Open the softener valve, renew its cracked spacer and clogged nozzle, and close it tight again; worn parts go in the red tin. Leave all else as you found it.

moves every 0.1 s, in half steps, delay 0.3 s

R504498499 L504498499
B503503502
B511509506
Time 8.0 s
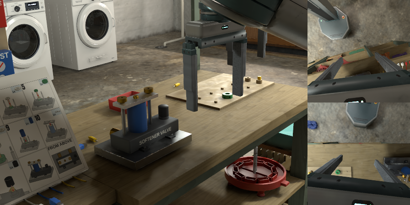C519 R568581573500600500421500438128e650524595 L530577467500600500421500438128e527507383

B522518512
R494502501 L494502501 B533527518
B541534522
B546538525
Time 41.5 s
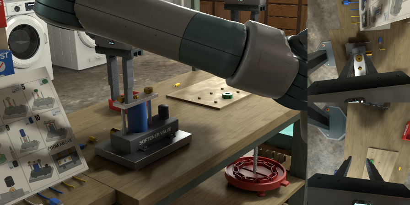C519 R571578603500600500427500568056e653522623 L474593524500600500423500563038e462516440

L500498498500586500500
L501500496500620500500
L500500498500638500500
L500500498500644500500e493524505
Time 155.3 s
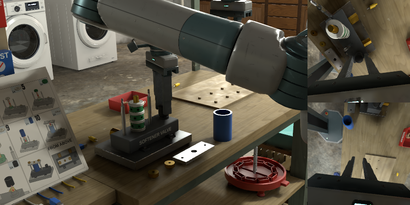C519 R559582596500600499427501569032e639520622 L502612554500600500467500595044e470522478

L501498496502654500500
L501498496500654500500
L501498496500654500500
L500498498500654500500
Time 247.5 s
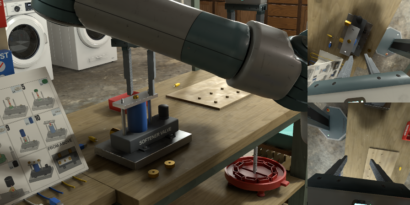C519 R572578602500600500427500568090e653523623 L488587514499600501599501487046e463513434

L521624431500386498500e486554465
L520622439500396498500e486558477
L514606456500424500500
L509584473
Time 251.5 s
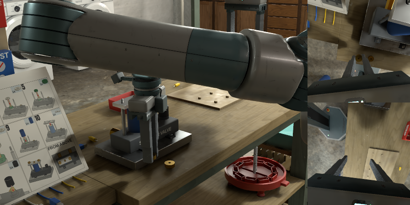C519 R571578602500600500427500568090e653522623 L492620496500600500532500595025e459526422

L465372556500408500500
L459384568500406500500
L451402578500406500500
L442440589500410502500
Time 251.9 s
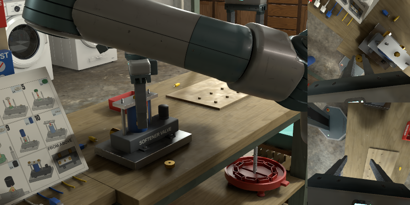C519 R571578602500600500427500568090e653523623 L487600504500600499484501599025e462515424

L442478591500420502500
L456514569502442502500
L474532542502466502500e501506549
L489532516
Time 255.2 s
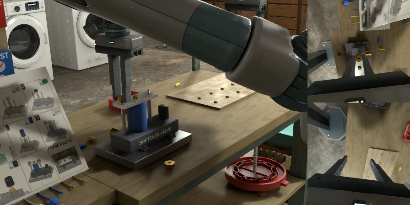C519 R571578602500600500427500568090e653522623 L474592525500600500424500565025e465508441

L500502498500652500500
L500502498500654500500
L500502498500654500500e488532500
L500502498500654500500
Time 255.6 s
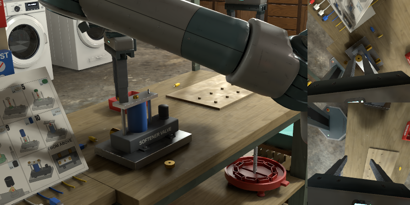C519 R571578602500600500427500568090e653522623 L474592525500600500477500597025e464512441

L500502498500654500500
L500502498500654500500
L500502498502654500500e491528502
L500502498502654500500
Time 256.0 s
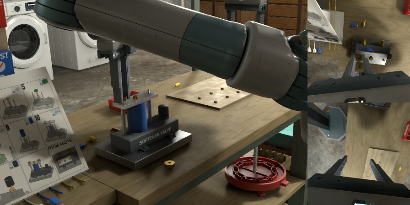C519 R571578602500600500427500568090e653522623 L474592525500600500555500583025e462517440

L502502498500654500500
L502502498500654500500
L502502498500654500500e493526503
L502502498500654500500
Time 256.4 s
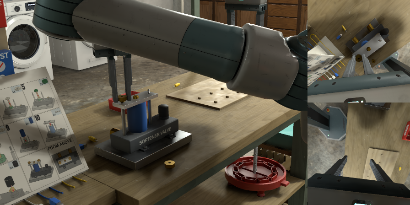C519 R571578602500600500427500568090e653522623 L474592525500600500599500517025e460521440

L502502498500654500500
L502502498500654500500e493524503
L503502496500654500500
L503502496500654500500
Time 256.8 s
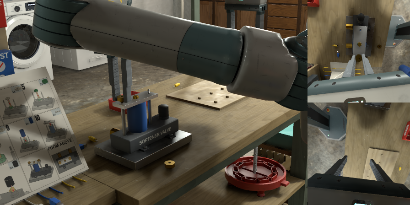C519 R571578602500600500427500568090e653523623 L474592525500600500580500440025e459524441

L503502496500654500500
L503500496500654500500e495524503
L503500496500654500500
L503500496500654500500e497518506
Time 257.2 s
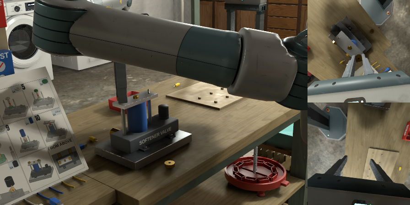C519 R571578602500600500427500568090e653522623 L474592525500600500511500401025e458528441

L503500496500654500500
L503500496500648500500
L503500496500610500500
hold
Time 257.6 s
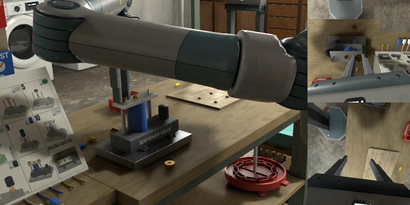C519 R571578602500600500427500568090e653523623 L474592525500600500435500424025e458531441

L501500496500528500500
hold
hold
hold
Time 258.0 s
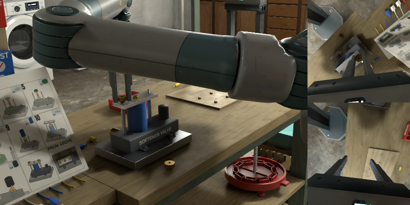C519 R571578602500600500427500568090e653522623 L474592525500600500402500479025e457534441

L501500496500502500513
hold
hold
L502498498500500500500
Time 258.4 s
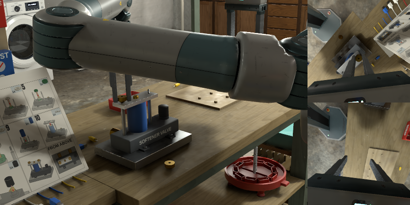C519 R572578602500600500427500568090e653522623 L474592525500600500401500483025e457534441

L502498498500492500500
L502498498500456500500e503490507
L502498498500414500500
L500498498500380500500
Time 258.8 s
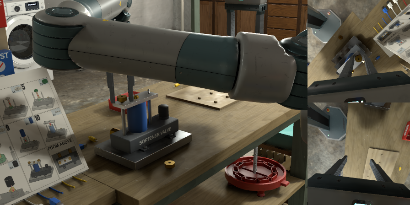C519 R571578602500600500427500568090e653522623 L474593524500600500401500483038e457534441

L502498498500362500500e504484503
L500498498500356500500
L500498498500354500500
L500498498500354500500e504482501
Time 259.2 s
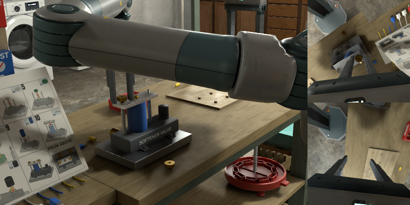C519 R571578602500600500427500568090e653523623 L474593524500600500413500451038e457532441

L502500498500354500500
L502498498500354500500
L502498498500354500500e504480499
L500498498502354500500
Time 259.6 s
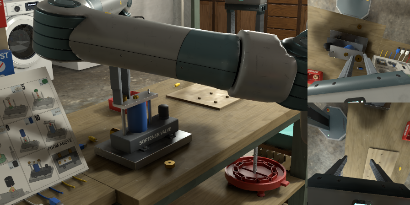C519 R571578602500600500427500568090e653523623 L474593524500600499472499404038e458530441

L500498498502354500500
L500498498500354500500e506480503
L500498498500354500500
L500498498500354500500
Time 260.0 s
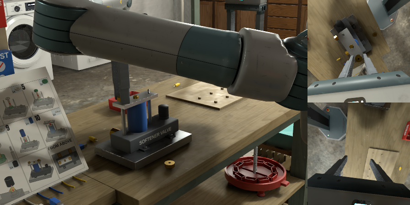C519 R571578602500600500427500568090e653523623 L474593525500600500548500412038e459526441

L502498498500354500500e506478501
L502498498502354500500
L502498498500352500500
L502498498500352500500e509474506
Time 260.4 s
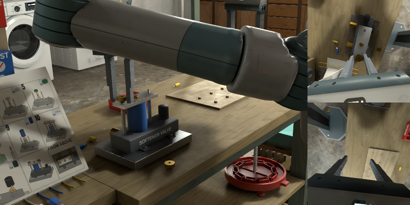C519 R571578602500600500427500568090e653523623 L474593525500600500596500472038e460523440

L500498498500354500500
L500498498500354500500
L500498498500354500500
L500498498500354500500e511472506
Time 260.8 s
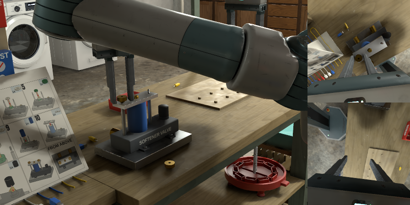C519 R571578602500600500427500568090e653522623 L474593525500600500588500548038e461520440

L500498498500360500500
L500498498500398500500
L502498498500440500500
L502498498
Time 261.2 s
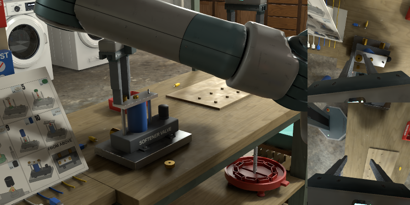C519 R571578602500600500427500568090e653523623 L474593525500600500528500596038e462516440

L500498498500492500462
hold
hold
hold
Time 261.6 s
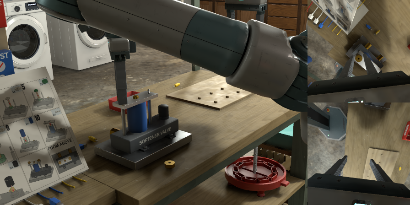C519 R571578602500600500427500568090e653523623 L474593525500600500484500599038e463513441

L500498498500502500500
L500500498500516500500
L500500498500536500500
L500500498500572500500
L500500498500604500500e491520502
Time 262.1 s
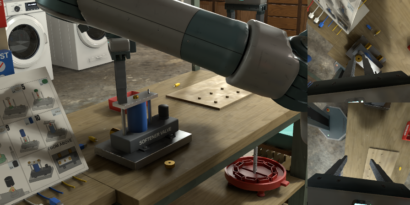C519 R571578602500600500427500568090e653523623 L474593525500600500484500599025e463513441

L500500498500628500500
L500500498502640500500
L500500498502644500500
L500500498502646500500e491528502
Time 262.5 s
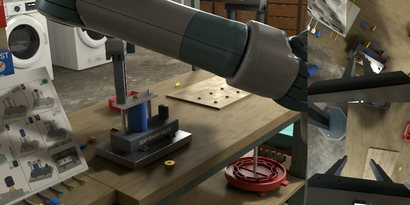C519 R571578602500600500427500568090e653523623 L474593525500600500514500599025e462515441

L500500498502646500500
L502500498502646500500
L502500498502644500500
L502500498502644500500e493524503
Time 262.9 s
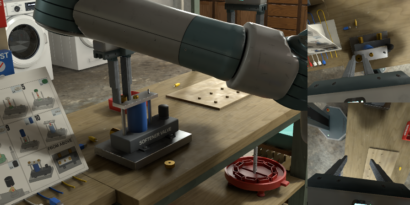C519 R571578602500600500427500568090e653522623 L474593525500600500578500563025e461519440

L502500498502646500500
L502500498502646500500
L502500498500646500500
L502500498500646500500e495520505
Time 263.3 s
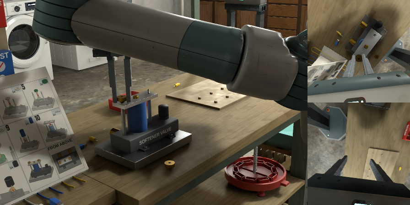C519 R571578602500600500427500568090e653523623 L474593525500600500600500490025e460523440

L502500498500646500500
L502500498500646500500
L503500496500646500500
L503500496500646500500e495522503
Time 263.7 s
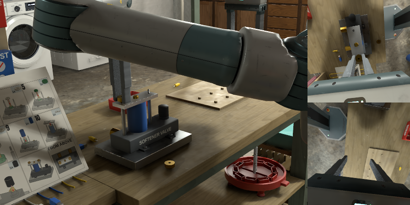C519 R571578602500600500427500568090e653523623 L474593525500600500564500423025e459526441

L503500496500646500500
L503500496500646500500
L503498496500646500500e497518506
L503498496500646500500
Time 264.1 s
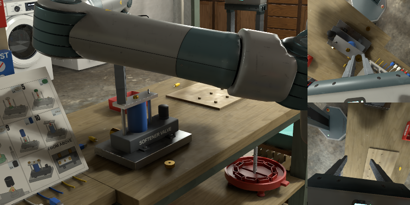C519 R571578602500600500427500568090e653522623 L474593525500600500491500400025e458529441

L503498496500644500500
L503498496500638500500
L503498496500602500500e499512508
L503498496500560500500
